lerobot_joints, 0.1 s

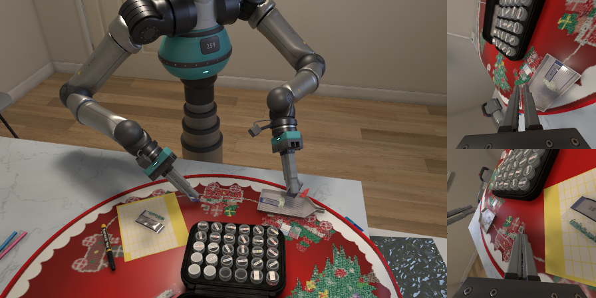R joints -27 44 10 123 -119 46 36, 362 -237 28, 64 41 -65, -20 -73 -66, 0. L joints 51 22 -69 98 22 -63 153, 523 -44 75, 66 -32 -68, -71 4 -70, 7. Torso joints 185. Camera 970 -541 694, -66 44 -61, 55 83 -1
{"right_j1.pos": -27.2, "right_j2.pos": 44.0, "right_j3.pos": 10.0, "right_j4.pos": 122.8, "right_j5.pos": -118.9, "right_j6.pos": 46.5, "right_j7.pos": 36.1, "right_grip.pos": 0, "left_j1.pos": 51.2, "left_j2.pos": 22.3, "left_j3.pos": -69.4, "left_j4.pos": 98.0, "left_j5.pos": 22.4, "left_j6.pos": -62.7, "left_j7.pos": 152.9, "left_grip.pos": 9, "t1.pos": 185.3}

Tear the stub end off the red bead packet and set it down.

{"right_j1.pos": -27.2, "right_j2.pos": 44.0, "right_j3.pos": 10.0, "right_j4.pos": 122.8, "right_j5.pos": -118.9, "right_j6.pos": 46.5, "right_j7.pos": 36.1, "right_grip.pos": 3, "left_j1.pos": 50.2, "left_j2.pos": 23.3, "left_j3.pos": -69.3, "left_j4.pos": 98.2, "left_j5.pos": 20.2, "left_j6.pos": -60.4, "left_j7.pos": 153.0, "left_grip.pos": 7, "t1.pos": 185.4}
